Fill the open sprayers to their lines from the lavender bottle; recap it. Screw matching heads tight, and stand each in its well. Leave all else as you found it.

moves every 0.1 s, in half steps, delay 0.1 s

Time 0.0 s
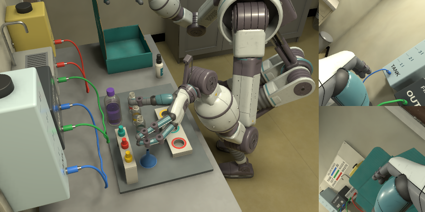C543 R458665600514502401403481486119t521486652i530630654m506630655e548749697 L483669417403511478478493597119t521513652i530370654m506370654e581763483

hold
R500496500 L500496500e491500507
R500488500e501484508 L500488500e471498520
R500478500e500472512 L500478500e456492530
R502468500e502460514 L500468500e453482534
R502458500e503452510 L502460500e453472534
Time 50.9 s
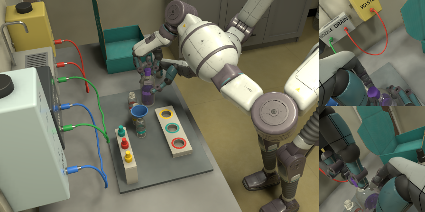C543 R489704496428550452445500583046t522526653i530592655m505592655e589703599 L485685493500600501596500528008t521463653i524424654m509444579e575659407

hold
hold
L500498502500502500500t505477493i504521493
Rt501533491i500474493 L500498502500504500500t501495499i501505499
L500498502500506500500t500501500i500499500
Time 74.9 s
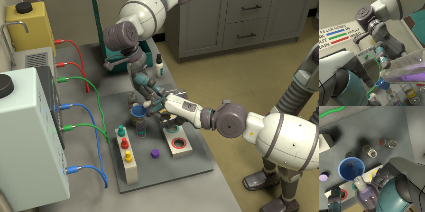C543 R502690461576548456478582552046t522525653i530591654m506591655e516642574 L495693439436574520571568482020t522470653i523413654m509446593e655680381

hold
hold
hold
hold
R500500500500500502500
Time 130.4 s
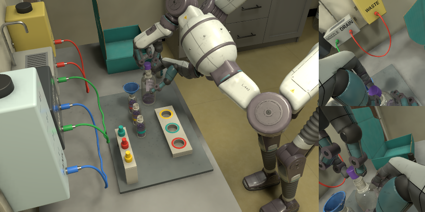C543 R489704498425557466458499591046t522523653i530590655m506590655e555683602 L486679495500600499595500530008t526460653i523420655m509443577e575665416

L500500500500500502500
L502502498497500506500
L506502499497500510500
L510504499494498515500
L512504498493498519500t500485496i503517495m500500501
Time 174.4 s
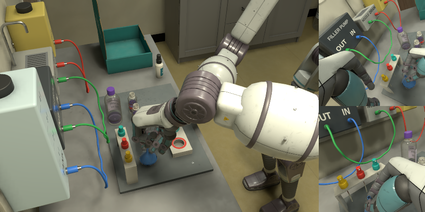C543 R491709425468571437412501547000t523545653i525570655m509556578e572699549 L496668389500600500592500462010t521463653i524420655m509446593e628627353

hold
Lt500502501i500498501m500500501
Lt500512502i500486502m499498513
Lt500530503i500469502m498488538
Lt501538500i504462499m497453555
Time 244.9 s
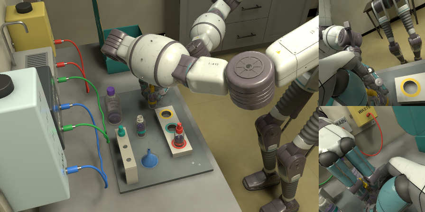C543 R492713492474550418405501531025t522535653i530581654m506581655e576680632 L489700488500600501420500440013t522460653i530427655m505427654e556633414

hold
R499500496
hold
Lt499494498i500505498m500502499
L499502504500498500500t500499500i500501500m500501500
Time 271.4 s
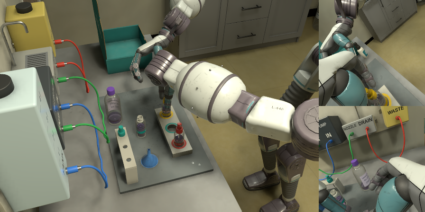C543 R489696500506564423400501493049t521523653i530593654m506593655e555643648 L503700472500600500509499400032t521468653i529416655m505416655e589640378

hold
hold
hold
R495502491 L500490500500498500500
R489506480498500500500e488510482 L500478500500494500500
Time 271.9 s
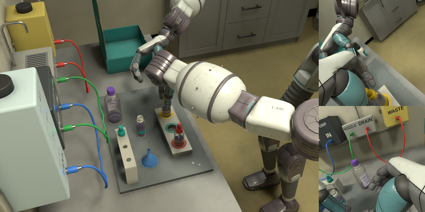C543 R489696500506564423400501493049t521523653i530593654m506593655e555643648 L503700472500600500509499400032t521468653i529416655m505416655e589640378

R477510459494504499500e481530463 L498460498500486500500
R468516441492506501500 L497450495500478500500
R468522421490508501500 L489448488500468500500e511472475
R472524411488510500500 L479454479500462500500e516470474
R485526405486510500500 L470472468502454500500e519478476
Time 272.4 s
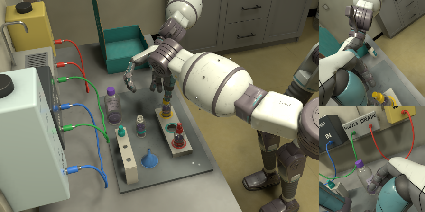C543 R483700486503559419400501497049t521523653i530593654m506593655e551653638 L502690470500600499527499404032t521468653i529416655m505416655e590636374

R498530407486512500500 L463488461502450500500
R509530418486510500500 L460498456500446500500
R513528431490508501500 L458498456500446502500
R508520455494506501500e516544454 L458500456500446502500
R504512472e506522473 L458500454500446502500
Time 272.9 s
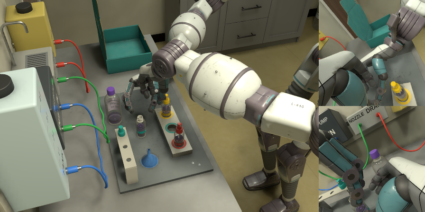C543 R483706466497551414400501504049t521523653i530593654m506593655e554673618 L492687460501600500566500425032t521468653i529416655m505416655e595632370

Re502508488 L458500454500446500500
R503504496 L458502456500446500500
L456502456498446502500
L456502456498444502500
L458502456498444502500e488506511
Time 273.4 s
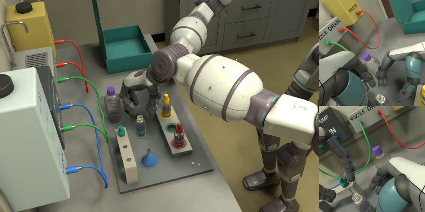C543 R483707464496550413400501505049t521523653i530593654m506593655e555676615 L482687449501600500593499464032t521468653i529416655m505416655e596633369

L458502456498446502500
L456500456498446502500
L458504456498446500500
L461502460498450500500
L466500465498458500500e475504521
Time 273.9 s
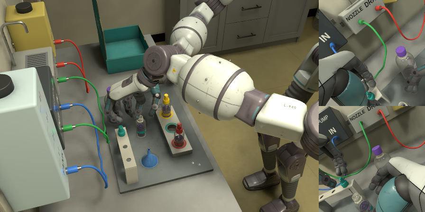C543 R483707464496550414400501505049t521523653i530593654m506593655e555676615 L471687437501600501599499511032t521468653i529416655m505416655e592636373

L475502476498470500500e480500515
L484500484498480502500
R500500500 L493502493498490500500
hold
L500500500498500500500
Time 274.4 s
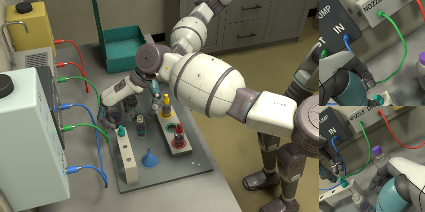C543 R483707464496550413400501505049t521523653i530593654m506593655e555676615 L466687432500600500595499531032t521468653i529416655m505416655e588636376

hold
hold
hold
hold
R498502498 L500504500
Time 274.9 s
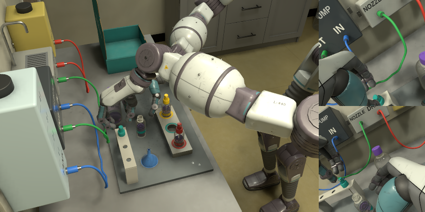C543 R483707464496550413400501505049t521523653i530593654m506593655e555676615 L466687432500600500595500530032t521468653i529416655m505416655e588636377

R499504494 L500510500
R498508486 L500518500
R499512478 L500526500
R498516471 L500532498
R498518469 L500536498
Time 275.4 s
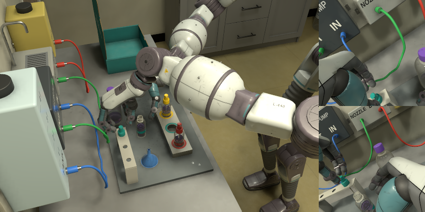C543 R483709460496550413400501505049t521523653i530593654m506593655e555678612 L467691432501600500595500530032t521468653i529416655m505416655e588638377

R498516471 L500534500
R500514474 L502532502
R498510482 L500522500
R499508490 L500514500
R499502496
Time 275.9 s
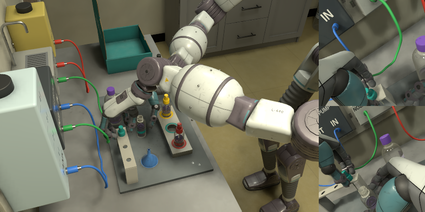C543 R482713454496550413400501505049t521523653i530593654m506593655e555681605 L467698432500600500595500530032t521468653i529416655m505416655e589642378

hold
hold
hold
hold
hold
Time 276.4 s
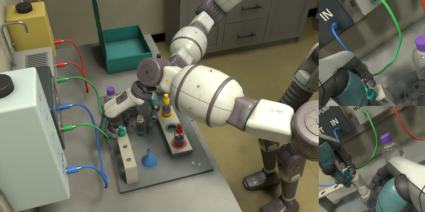C543 R482713454496550413400501505049t521523653i530593654m506593655e555682605 L467699432500600500595500530032t521468653i529416655m505416655e589642378

Rt500501500i500499500m499498500 Lt500497500i500502500m500503500
Rt500504500i500496500m499494500 Lt500494500i500505500m500506500
Rt500508500i500492500m500491500 Lt500494500
Rt500511500i500490500m500489500 Lt500495500i500505500m500501500
Rt500510500i500489500m500489500 Lt500495500i500505500
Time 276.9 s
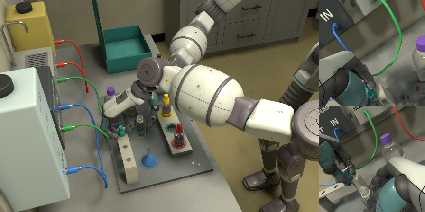C543 R482713454496550413400501505038t521528653i530587654m506586655e555682605 L466698432500600500595500530022t521463653i529420655m505419655e589642378

Rt500510500i500490500m500494500 Lt500496500i500505500
Rt500504498i500499499m500498498 Lt500495500i500506500
Rt502519494i500492496m501495496 Lt500498499i500502499m500502499
Rt503531489i500484494m501490495 Lt501495498i500504498m501503499
Rt503533488i500480493m501488495 Lt501492497i500506497m501504498
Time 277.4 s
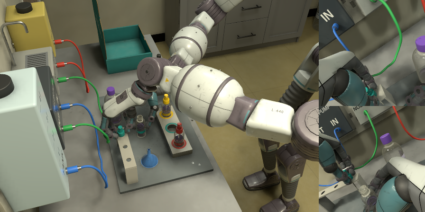C543 R482713454496550413400501505028t522534653i530582654m506582654e555682605 L466698432500600500595500530018t521459654i529423655m505419655e589642378

Rt503532488i499479493m500487495 Lt501491498i500507498
Rt503532489m500486495 Lt501493498m500504499
hold
Ri500478493
hold
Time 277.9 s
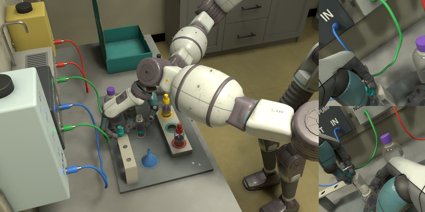C543 R482713454496550413400501505026t522535652i529581654m505581654e555682605 L466698432500600500595500530016t521458653i530424655m506420655e589642378

hold
hold
hold
hold
hold
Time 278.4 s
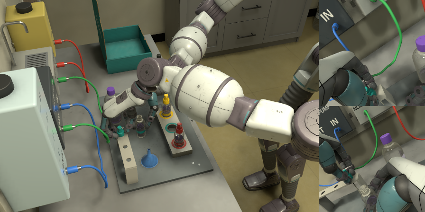C543 R482713454496550413400501505026t522535652i530581654m506581654e555682605 L466698432500600499595500530016t521458653i530424655m506420655e589642378

hold
R502498498
hold
hold
hold
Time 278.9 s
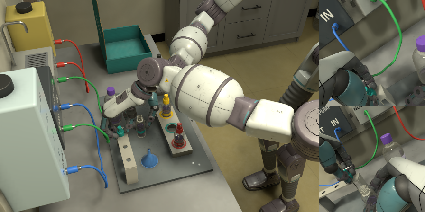C543 R482713454496550413400501505026t522535652i530581654m506581654e555682604 L466698432500600499595500530016t521458653i530424655m506420655e589642378

R499498504 L502494500e499490496
R499496508500502500500 L502482500
R495494520500512500500e513508506 L500460500
R496494532500522500500 L500438500t502495499i500506498
R494494546500534500500 L500418500t502496499i500505498m500501499
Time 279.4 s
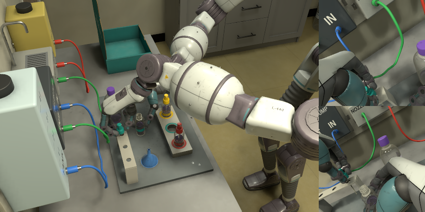C543 R482712456492550414401501510026t522535652i530581654m506581654e556682605 L466694432500600500595500530014t521457652i530424655m506421654e589640378

R492496557500544500500t503534488i499478493m501486496 L503412505e489462490
R491500563500550500500 L506416515t501495499i500504499e487462494
R493500564500554502500 L512430532e484472500
R504500559500556502500t504535487i500477492m501485494 L521456555e481488509
R519502557500556500500 L530478577e477502517
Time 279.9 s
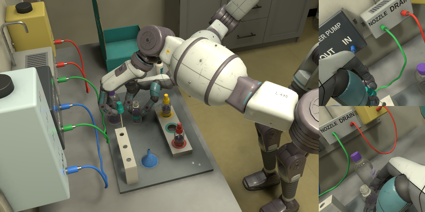C543 R478711472460551424412501547025t522535652i529581654m506581655e571693603 L468674436500600500595500530015t522458653i530424654m506421654e586632376

R535500553500554500500e571546449 L536492592t501494499i500505499e476508525
R548502549500554502500e572542445 L539498598t501495499m500501500e473512533
R555502544500552502500e571538439 L541504600t501494498e471516536
R553504539500550500500e565534438 L541506600t501493498i499506498e468518540
R542504532500542500500e550526446 L541506600t501494498i499505498e466518544
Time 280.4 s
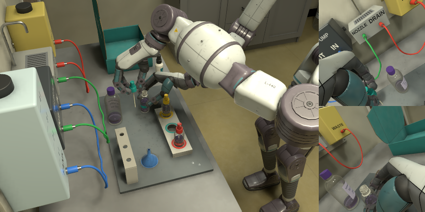C543 R487712486431551449441501581025t522535652i530580654m506580655e589704591 L477673460500600500595500530015t522458653i530424655m506421654e580634382

R531506522502532500500 L539504600i499506498e465518548
R516506514502518500500 L537506596t501493498m500502499e465518548
R507506507500508500500 L536510590e467518548
R502504502500504500500 L529514572e476516541
L521514551t500494499i500505499m500501500e484514530
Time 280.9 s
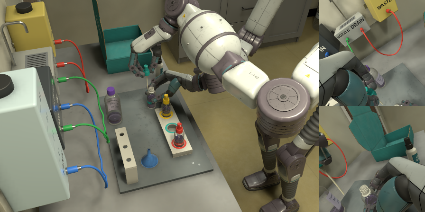C543 R492713491422551463457501590025t522535652i530580654m506580655e597708583 L487675484500600499595500530014t522458653i530424654m506422654e572638394

L511512526t500495499
L505514509m500500501
L500504502
Lm500501500
hold
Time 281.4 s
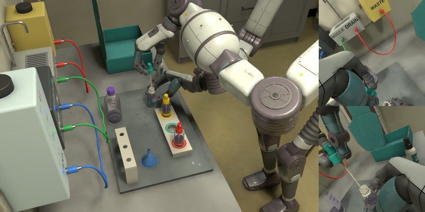C543 R492713491422551464458501591025t522535652i531580654m506580655e597709583 L488677489500600499595500531015t521458653i530425655m506421655e569641398

hold
hold
L498502502
L497506504
L497512506
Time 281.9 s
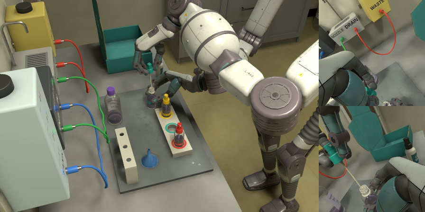C543 R492713491422551464458501591025t522535652i531580654m506580655e598709583 L488677489500600499595500530015t521458653i530425655m506421655e569641398

L499520504500500502500
L501528504498500502500
L504534503498500502500
L504540501496500501500t502494498m500502499
L504544499495500503500e508514499
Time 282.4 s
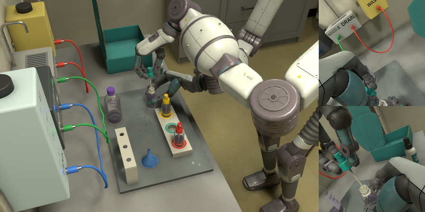C543 R492713491422551464458501591025t522535652i531580654m506580655e598709583 L488684490499600498595501531015t521458653i530425655m506422655e570644399

L506546499e510514499
L506544499497500504500e510516499
L506536499
L504524501498500502500
L500510500
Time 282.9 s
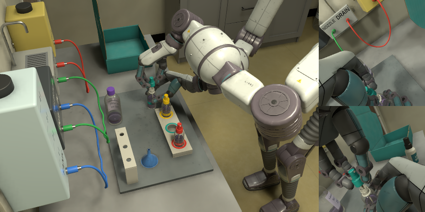C543 R492713491422551464458501591025t522535652i531580654m506580655e598709583 L490694490497600495595504530014t522458653i530424655m506422654e572648400

hold
hold
hold
hold
hold
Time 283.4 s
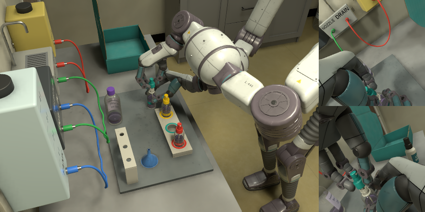C543 R492713491422551464458501591025t522535652i531580654m506580655e597709583 L489695490497600495595504530014t522458653i530424655m506422654e572648400

hold
L502500500499500504500
L504502501499500510500
L508504501498500516500
L510504501497502520500
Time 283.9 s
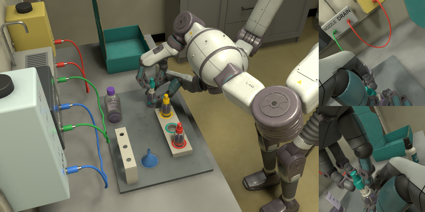C543 R492713491422551464458501591025t522535652i531580654m506580655e597709583 L490695490493600494595509530014t522458653i530424655m506422654e573649399

L508508501498502516500
L504510501498500512500t500494499i500506498
L500508500
L498506500
L496504497500500498500
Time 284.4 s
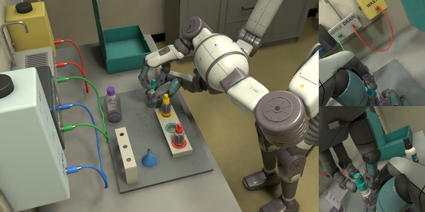C543 R492713491422551464458501591025t522535652i531580654m506580655e598709583 L490697490482598493594519530014t521458653i530425654m506422654e576652398

L496504497501500496500
L494504497501500492500e494490501
L494504499504500486500e492490503
L494506499504500484500
L496512499504500484500
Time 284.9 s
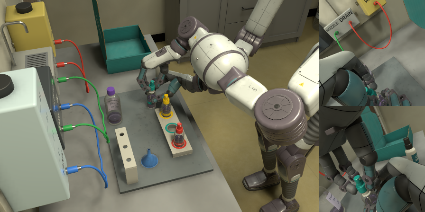C543 R492713491422551464458501591025t522535652i531580654m506580655e597709583 L490698489489599494595512530014t521458653i530425654m506422654e575650398

L498510500504500488500
L500506498
L500504500
L500504500
Lt502492498i499506498
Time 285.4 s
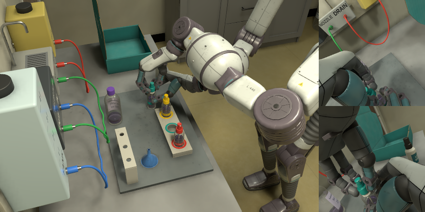C543 R492713491422551464458501591025t522535653i530580654m506580655e598709583 L489700489496600496595505530014t521458653i530425654m506422654e575651399

Lt502491498
Li499507498
R500498500500498500500 L502502500500502500500
R500498502500488500500 L500502498501536496500e513476465
R497498506500476500500 L499502496503580492500
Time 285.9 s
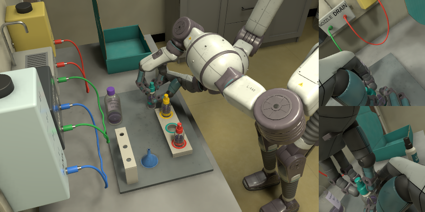C543 R492713491423551463457501590025t522535652i530580654m506581655e597709583 L489700490496600496596505528013t521457653i530425654m505422654e575651399

R497498506500470500500 L499502494503602492500e529436419
R497500504500472500500 L501504494505600495500
R497498504500474500500 L501502496505590497500
R497498504500476500500 L501502496505580497500
R497498504500478500500e482476556 L500502498502574498500e488436482
